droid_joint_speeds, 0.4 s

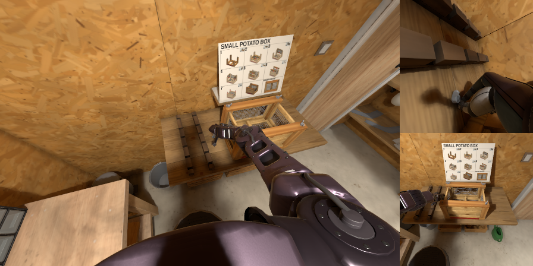R joints 57 18 -123 31 37 -7 48, 607 -218 17, 16 -33 -93, 87 50 -3, 0, tips 13 33 104, 14 44 105, 5 37 60, -8 33 53, -18 33 48. Torso joints 922. Base. Head -11 54. Camera 123 -16 753, 57 -11 -81, -20 -98 0

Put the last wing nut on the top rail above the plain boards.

[0.23, 0.33, 0.18, 0.87, -0.39, -0.53, 0.21, 1.00, 0.000, 0.000, 0.000, 0.000, -0.003, -0.001, 0.000, 0.000, -0.006, 0.000, -0.001, -0.007, -0.001, 0.000, -0.006, -0.002, 0.000, 0.000, 0.000, 0.00, 0.00]
